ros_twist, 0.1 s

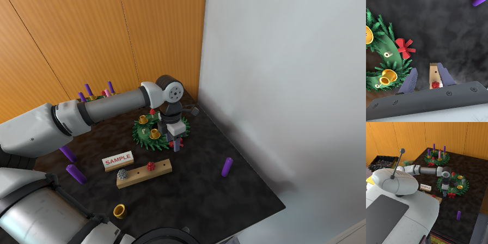R 582 -94 102, 0 1 -100, -97 -26 0, 50. Base. Head -18 38. Camera 252 -27 470, 75 -25 -62, -31 -95 0

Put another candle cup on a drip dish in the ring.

twist: {linear: {x: 0.000, y: 0.000, z: 0.000}, angular: {x: 0.00, y: 0.00, z: 0.00}}
gripper: {position: 0.050}
cmd_vel: {linear: {x: -0.035, y: 0.039}, angular: {z: 0.00}}
head: {pan: 0.00, tilt: 0.00}
